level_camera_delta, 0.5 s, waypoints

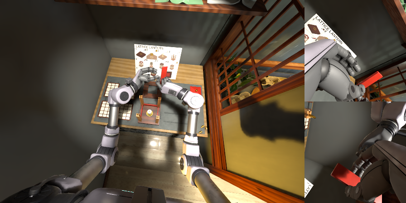R 64 532 347, -23 22 95, -97 -11 -21, 25, tips 15 26 124, 22 66 125, 5 66 125, -12 43 55, -28 40 50. L 19 486 351, 97 10 21, 23 -22 -95, 27, tips 15 -26 124, 22 -67 125, 5 -68 125, -11 -40 66, -27 -38 59. Base. Camera 949, 0 93 36, 100 0 0

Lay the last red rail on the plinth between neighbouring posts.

R500501500500500500485t502520494i499490497m500491497r500500500l500500500 L514502504499500500492t500495500i500504500m500503500r500500499l500500500 B500500500
